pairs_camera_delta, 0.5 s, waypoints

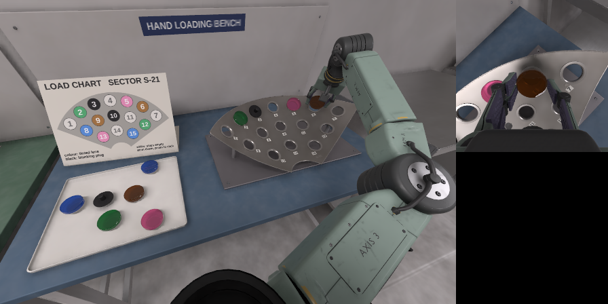R 357 -203 691, 14 25 96, 88 41 -24, 56. Base. Head 0 42. Camera 1335, 0 -74 -67

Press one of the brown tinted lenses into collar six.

position x=+4 y=+7 z=+27 rotation rx=+0.1 ry=+0.0 rz=+0.0 grip=-9 | base forward=+0 left=+0 turn_left=+0.0
